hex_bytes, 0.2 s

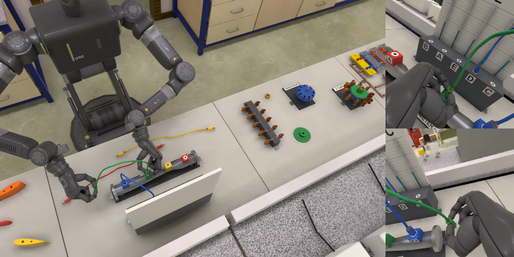R -275 1013 329, 77 64 8, 11 -1 -99, 2, tips 14 34 106, 19 58 108, 6 45 62, -10 43 55, -22 42 50. L -105 1034 400, -21 50 -84, -97 1 24, 0, tips 20 -36 104, 18 -58 108, 6 -45 62, -10 -43 55, -22 -42 51. Base. Camera 1120, 6 86 51, 100 -7 0

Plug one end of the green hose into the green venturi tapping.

800800800800800800FFF800800800800800800800800800800800800800800800808805807800800800FB87FB8BC8537D373586F800800800800800800800800800800800800
